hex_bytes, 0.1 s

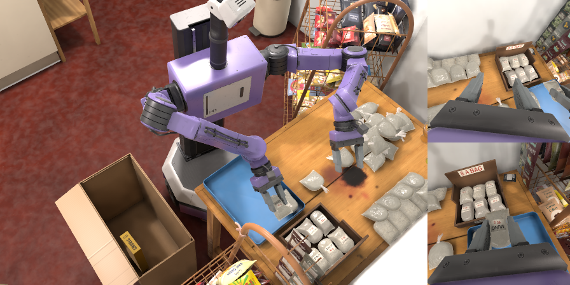R 226 1305 579, 42 65 -64, -84 0 -55, 38. L 452 1198 667, 16 67 -72, -98 1 -21, 64. Base. Camera 2178, 1 85 53, 100 -1 0

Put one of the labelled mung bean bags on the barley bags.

89375B8A68208207E79D0800800800800800800520800800800
